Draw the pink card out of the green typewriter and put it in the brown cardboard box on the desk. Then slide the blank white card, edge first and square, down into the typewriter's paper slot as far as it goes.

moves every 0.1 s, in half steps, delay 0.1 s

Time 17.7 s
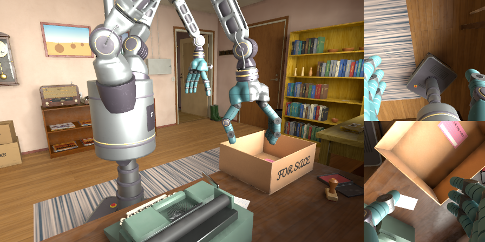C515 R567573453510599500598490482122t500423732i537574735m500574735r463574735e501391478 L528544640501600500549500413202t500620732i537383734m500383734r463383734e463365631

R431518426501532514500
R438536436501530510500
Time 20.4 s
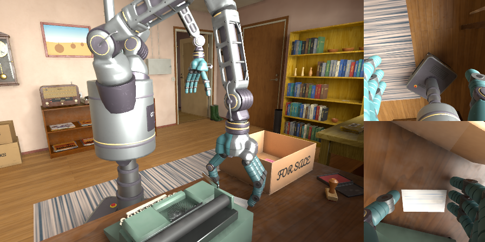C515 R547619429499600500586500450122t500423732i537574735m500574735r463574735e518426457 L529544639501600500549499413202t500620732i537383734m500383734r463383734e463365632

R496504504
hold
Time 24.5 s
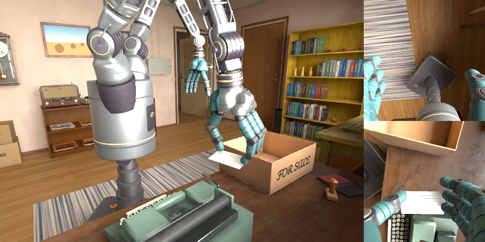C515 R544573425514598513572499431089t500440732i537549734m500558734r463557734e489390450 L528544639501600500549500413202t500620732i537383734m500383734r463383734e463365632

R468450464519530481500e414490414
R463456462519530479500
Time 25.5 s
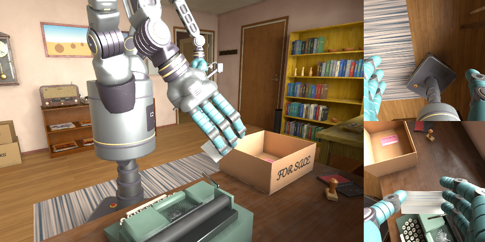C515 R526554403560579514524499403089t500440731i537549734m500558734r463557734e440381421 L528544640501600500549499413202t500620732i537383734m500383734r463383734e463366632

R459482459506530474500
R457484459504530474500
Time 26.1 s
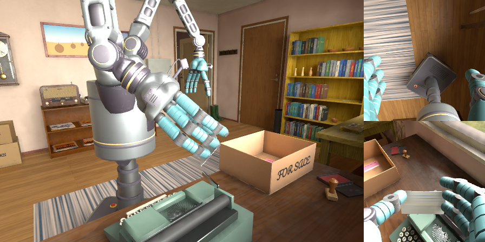C515 R516549389579561495495498400089t500440731i537549734m500558734r463557734e434385415 L528544640501600500549499413202t500620732i537383734m500383734r463383734e463366632

R459498457498530472500
R459500457496530472500
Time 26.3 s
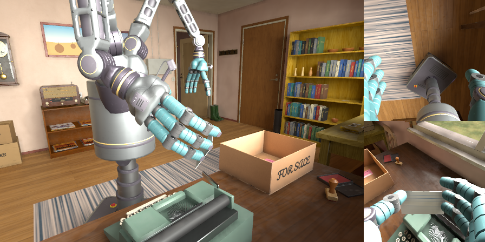C515 R511548384583553486484499401089t500440731i537549734m500558734r463557734e433389410 L528544640501600500549499413202t500620732i537383734m500383734r463383734e463366632

R459502457494530474500
R459506459492532474500
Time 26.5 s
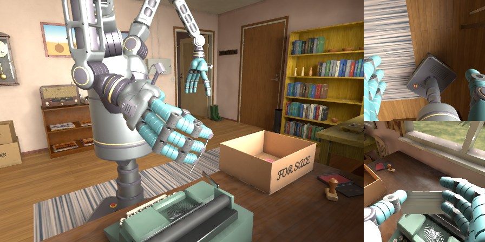C515 R508548378586546476474499404089t500440731i537549734m500558734r463557734e432394405 L528544639501600500549499413202t500620732i537383734m500383734r463383734e463366632

R461510459490532473500
R463514458490530473500
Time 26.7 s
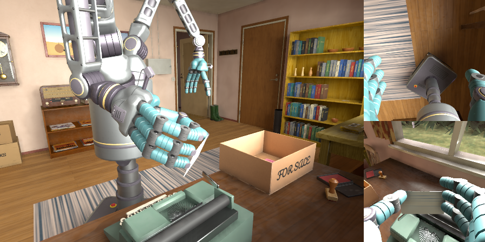C515 R503548373586538465463498407089t500440731i537549734m500558734r463557734e432401399 L528544640501600500549499413202t500620732i537383734m500383734r463383734e463366632

R463518458488530475500
R465524460488532475500
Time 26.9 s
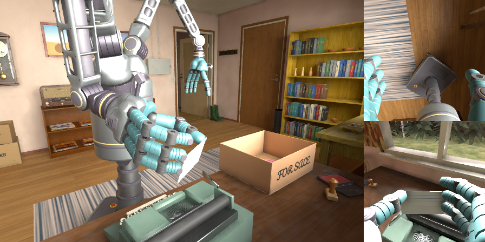C515 R500549368585529455454499411089t500440731i537549734m500558734r463557734e432411393 L528544640501600500549499413202t500620732i537383734m500383734r463383734e463366632

R468530464486532475500
R470538468484530475500e486650441
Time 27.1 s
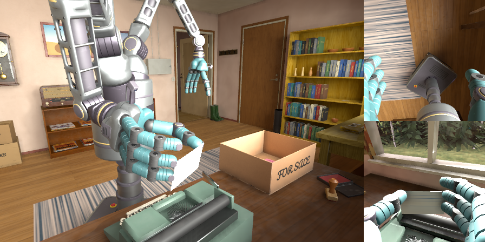C515 R495552362580519443442499419089t500440731i537549734m500558734r463557734e432429384 L528544640501600500549499413202t500620732i537383734m500383734r463383734e463366632

R472540472484528477500e462650448
R476540478487526481500e453640461
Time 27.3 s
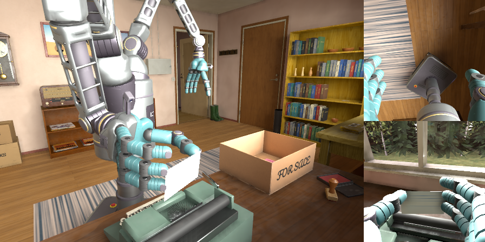C515 R492556358575510434434499425089t500440731i537549734m500558734r463557734e428443379 L529544639501600500549499413202t500620732i537383734m500383734r463383734e463366632

R483536483489520485500e452616473
R491528493493512490500e459584485
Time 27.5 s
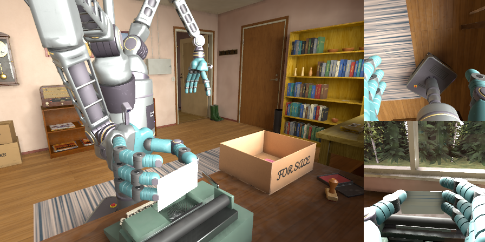C515 R490559356570504429429499429089t500440731i537549734m500558734r463557734e425449377 L528544639501600500549499413202t500620732i537383734m500383734r463383734e463366632

R494518498496506494500e471554492
R498508504e488524497
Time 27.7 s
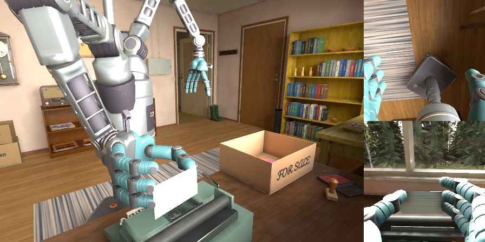C515 R490562355568500426426499432089t500440731i537549734m500558734r463557734e420459375 L528544639501600500549499413202t500620732i537383734m500383734r463383734e463366632

hold
hold
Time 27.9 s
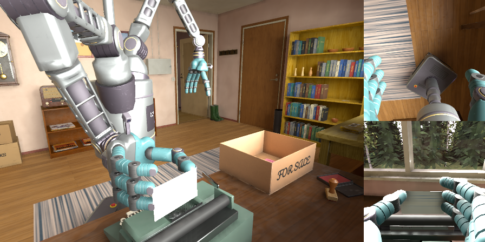C515 R489563355567499426426499433089t500440731i537549734m500558734r463557734e418462375 L528544640501600500549500413202t500620732i537383734m500383734r463383734e463366632

hold
hold
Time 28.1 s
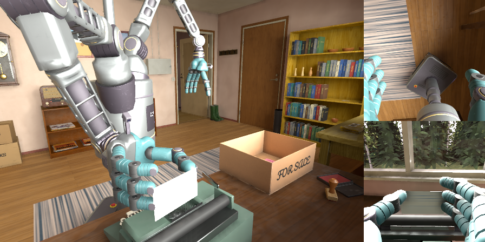C515 R489563355567500426426499433089t500440731i537549734m500558734r463557734e418462375 L528544640501600500549500413202t500620732i537383734m500383734r463383734e463366631

R498498502
R498502502
R496508504e490518499
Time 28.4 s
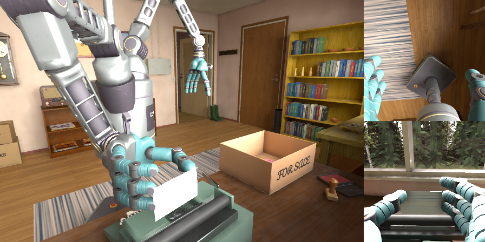C515 R490563355567500426426499433089t500440731i537549734m500558734r463557734e418462375 L528544640501600500549500413202t500620732i537383734m500383734r463383734e463366631

R496516504e476528498
R494524504e464542498
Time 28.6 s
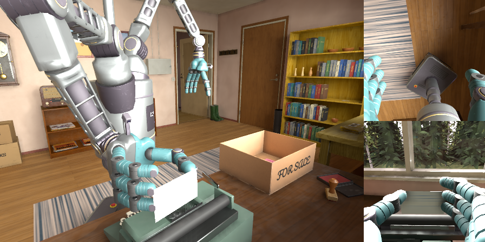C515 R490564355568500426426499432089t500440731i537549734m500558734r463557734e417462375 L529544640501600500549500413202t500620732i537383734m500383734r463383734e463366631

R496530504e460546499
R496530504e466546500
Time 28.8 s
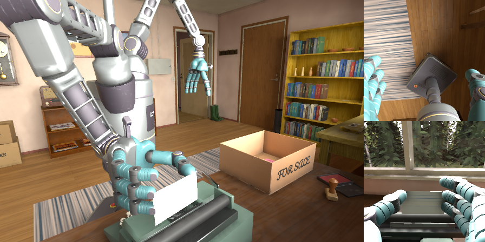C515 R489567356567500426426499433089t500440731i537549734m500558734r463557734e411469374 L528544640501600500549500413202t500620732i537383734m500383734r463383734e463366632

R496526504e474538502
R496522502e480528501
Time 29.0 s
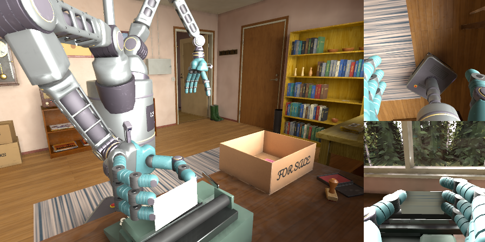C515 R489570356567500426426499433089t500440731i537549734m500558734r463557734e409471375 L528544640501600500549499413202t500620732i537383734m500383734r463383734e463366632

R496522502e480532503
R498522502e482530503
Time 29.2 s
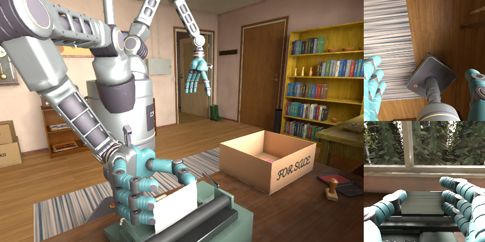C515 R489573356567500426426499433089t500441731i537549734m500558734r463557734e405476375 L529544640501600500549500413202t500620732i537383734m500383734r463383734e463366631

R498520502e480528503
R498524500502500500500e476530504
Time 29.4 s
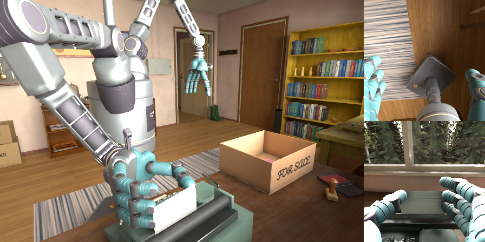C515 R489575356567499426426499433089t500441731i537549734m500558735r463557734e402478375 L528544640501600500549499413202t500620732i537383734m500383734r463383734e464365631

R498526502e476530504
R498518502e480528505
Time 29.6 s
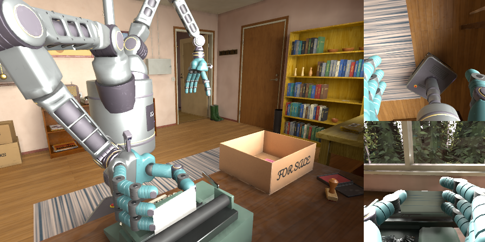C515 R489577356567499426426500433089t500441731i537549734m500558735r463557734e401480375 L528544640501600500549499413202t500620732i537383734m500383734r463383734e464366631

R498512500e486514503 L498498502
Re496510502
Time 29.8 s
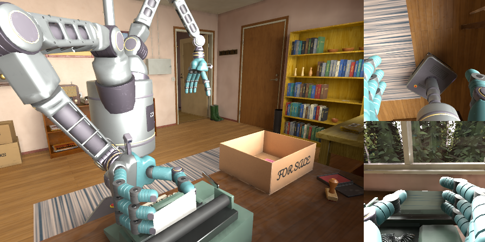C515 R489578356567499426426500433089t500441731i537549734m500558735r463557734e398482376 L528544640501600500549499413202t500620732i537383734m500383734r463383734e463366631

hold
hold
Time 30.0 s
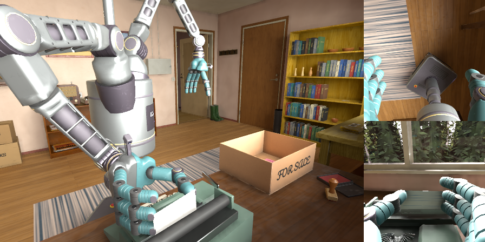C515 R489579356567499426426500433089t500441731i537549734m500558735r463557734e397483376 L528544640501600500549499413202t500620732i537383734m500383734r463383734e464366631

hold
R498506500500500504500
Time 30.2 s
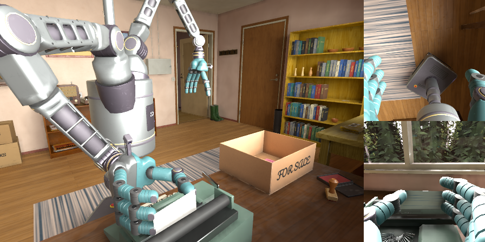C515 R489579356567499426426500433089t500441731i537549734m500558735r463557734e397483376 L528544640501600500549499413202t500620732i537383734m500383734r463383734e464366631

R498506500498500504500
R498506500498500504500
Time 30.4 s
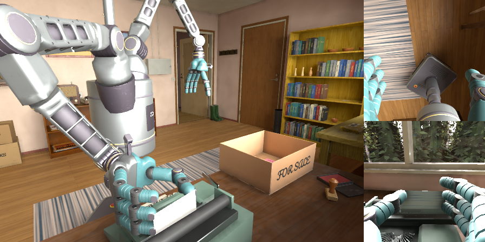C515 R489579356567499426426498433089t500441731i537549734m500558735r463557734e397483376 L528544640501600500549499413202t500620732i537383734m500383734r463383734e464366631

hold
hold
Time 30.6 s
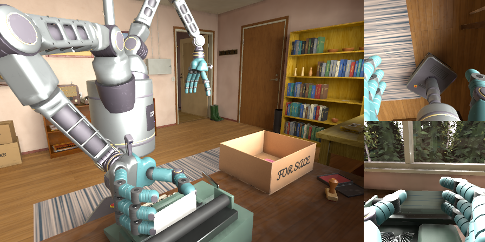C515 R489579356567499426426497433089t500441731i537549734m500558735r463557734e397483376 L528544640501600500549499413202t500620732i537383734m500383734r463383734e464366631

hold
Rt500504500i500506501m500498500r500499500
Rt500493501i500515501m500507500r500508501
Rt500486500i500521500m500513500r500514500
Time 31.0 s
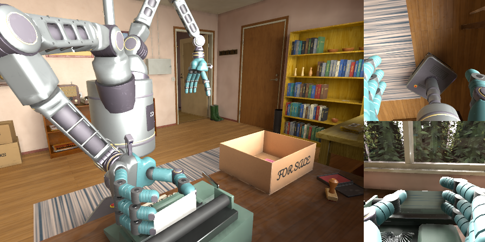C515 R489579356567499426426497433089t500441731i537550734m500558735r463557734e397483376 L528544640501600500549499413202t500620732i537383734m500383734r463383734e464365631

Rt500484500i500517500m500514500r500516500
Rt500486500m500508500r500516500
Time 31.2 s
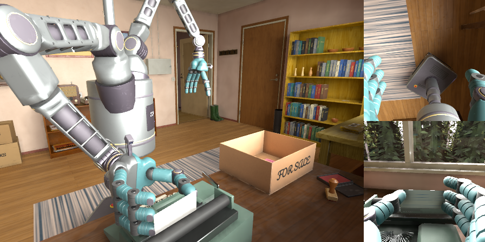C515 R489579356567500426426497433106t500433732i537566735m500567735r463563734e397483376 L528544640501600500549499413202t500620732i537383734m500383734r463383734e464366631

Rt500494500r500512500
Rt500499500r500510500
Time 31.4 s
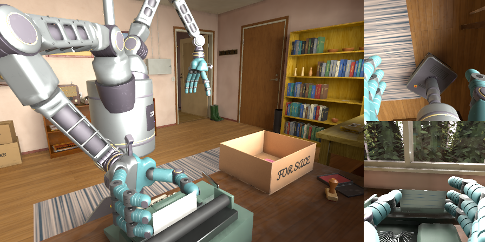C515 R489579356567500426426496433117t500426732i537571735m500571735r463569734e397483376 L528544640501600500549500413202t500620732i537383734m500383734r463383734e464366631

hold
R496498502r500505501
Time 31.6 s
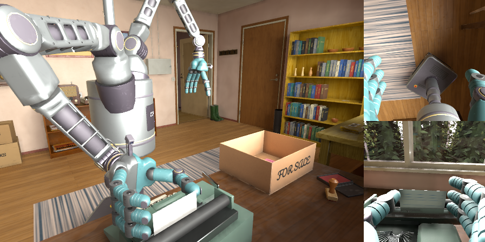C515 R489579356567500426426496433119t500424732i537572735m500571735r463574734e397483376 L528544640501600500549499413202t500620732i537383734m500383734r463383734e464365631

Rt500501500
R490494507r500502501
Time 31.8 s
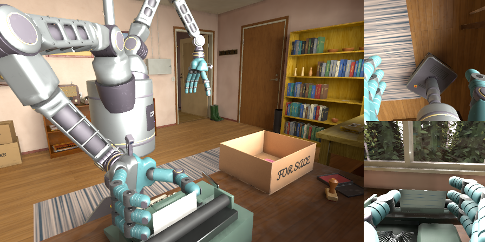C515 R489579356567500426426496433119t500425732i537572735m500571735r463576734e397483376 L528544640501600500549500413202t500620732i537383734m500383734r463383734e464366631

R485490513r500500501
R476482526r500499500e468500504
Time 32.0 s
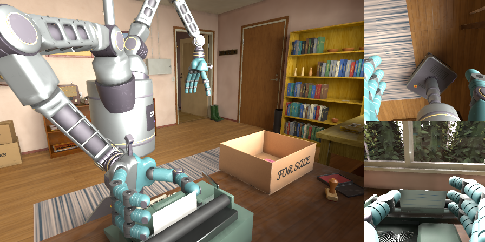C515 R489579357567500426426497433118t500425732i537572735m500571735r463577735e397483376 L528544639501600500549500413202t500620732i537383734m500383734r463383734e464366631

R468474534r500496500e447504510
R459462545r500495499e433498513
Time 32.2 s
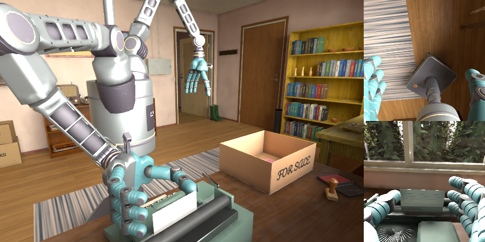C515 R486578359567501426426497433118t500425732i537572735m500571735r463576735e391482377 L529544639501600500549500413202t500620732i537383734m500383734r463383734e463366631

R453452549e425492517
R453450549e437488516
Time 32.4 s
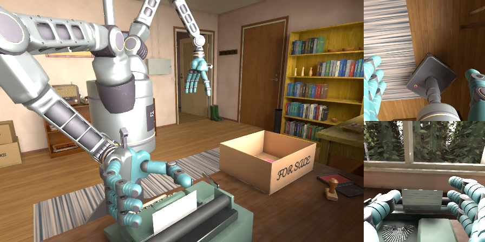C515 R483575363567501425426497433118t500425732i537572735m500571735r463574735e387482378 L528544640501600500549500413202t500620732i537383734m500383734r463383734e463366631

R459454545e461486511
R470464536
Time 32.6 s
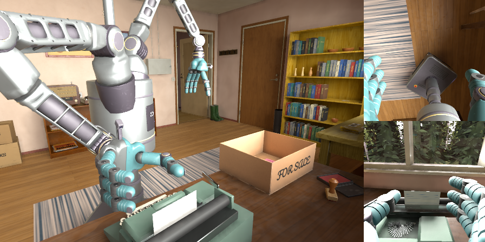C515 R477569369567502425425497433118t500425732i537572735m500571735r463572734e378478380 L528544640501600500549499413202t500620732i537383734m500383734r463383734e464366631

R480474523
R489486511
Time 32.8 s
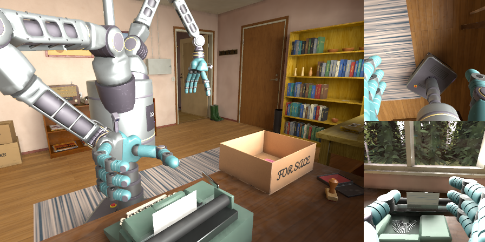C515 R475566372567502426426497433118t500425732i537572735m500571735r463572734e376477380 L528544640501600500549499413202t500620732i537383734m500383734r463383734e463366631

hold
hold
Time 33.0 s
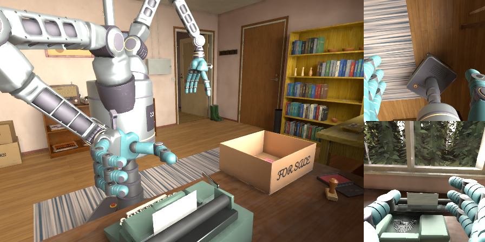C515 R474565373567501426426497433118t500425732i537572735m500571735r463572734e376477380 L528544639501600500549500413202t500620732i537383734m500383734r463383734e463366631

hold
hold
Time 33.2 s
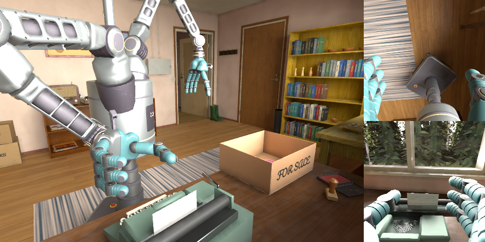C515 R474565372567500426426497433118t500425732i537572735m500571735r463572734e376477381 L528544639501600500549500413202t500620732i537383734m500383734r463383734e463366631

hold
R496498504
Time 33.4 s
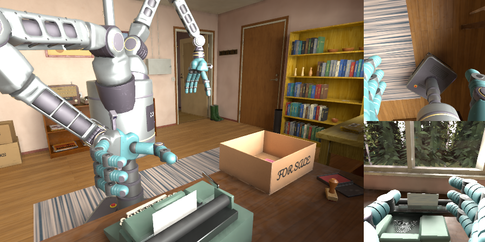C515 R474565372567500426426497433118t500425732i537572735m500571735r463572734e376477381 L528544639501600500549500413202t500620732i537383734m500383734r463383734e463366631

hold
hold
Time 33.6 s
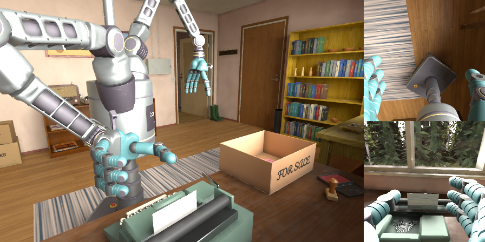C515 R474565373567500426426497433118t500425732i537572735m500571735r463572734e376477381 L528544640501600500549500413202t500620732i537383734m500383734r463383734e463366631

R498496504
hold
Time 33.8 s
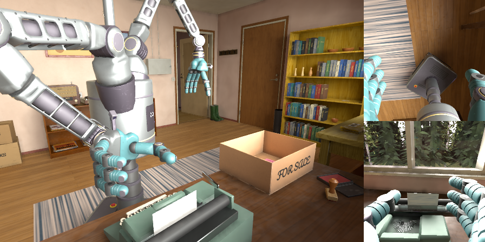C515 R474565373567500426426497433118t500425732i537572735m500571735r463572734e376477381 L528544640501600500549500413202t500620732i537383734m500383734r463383734e463366631

hold
hold
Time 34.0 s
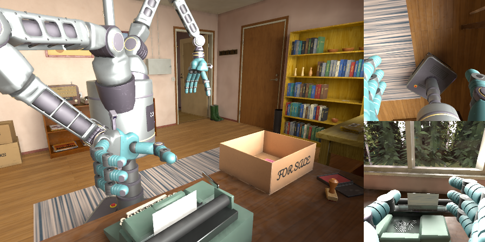C515 R474565373567500426426497433118t500425732i537572735m500571735r463572734e376477381 L528544640501600500549500413202t500620732i537383734m500383734r463383734e463366631

R498498502
hold
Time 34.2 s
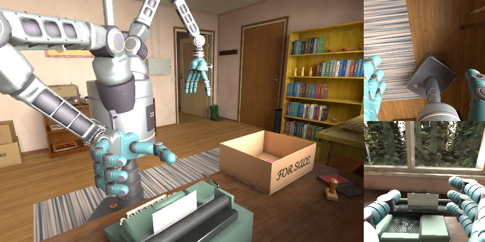C515 R474565373567500426426497433118t500425732i537572735m500571735r463572734e376477381 L528544640501600500549500413202t500620732i537383734m500383734r463383734e463366631

hold
hold
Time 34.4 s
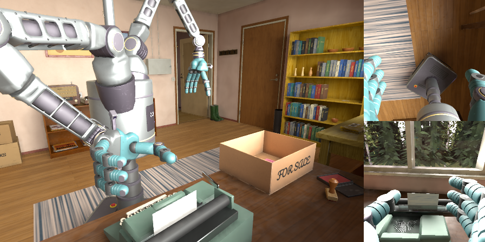C515 R474565373567500426426497433118t500425732i537572735m500571735r463572734e376477381 L528544640501600500549500413202t500620732i537383734m500383734r463383734e463366631

done
